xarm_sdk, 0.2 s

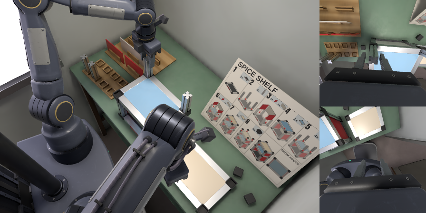R 303 -171 1145, 0 0 -100, 0 -100 0, 42. L 433 279 1033, 0 0 -100, 27 -96 0, 42. Base. Camera 211 -342 1746, 22 49 -85, 92 -40 0
right.set_servo_cartesian([303.3, -170.6, 1144.5, -179.8, 0.2, 0.3])
right.set_gripper_position(327)
left.set_servo_cartesian([433.1, 279.0, 1032.5, -179.9, -0.1, 15.7])
left.set_gripper_position(321)
base.move(0.0, 0.0, 0.0)

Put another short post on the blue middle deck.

right.set_servo_cartesian([303.4, -170.7, 1144.3, -179.8, 0.2, 0.3])
left.set_servo_cartesian([423.0, 289.2, 1063.9, -179.9, -0.1, 16.2])
base.move(0.1, 0.3, 0.0)
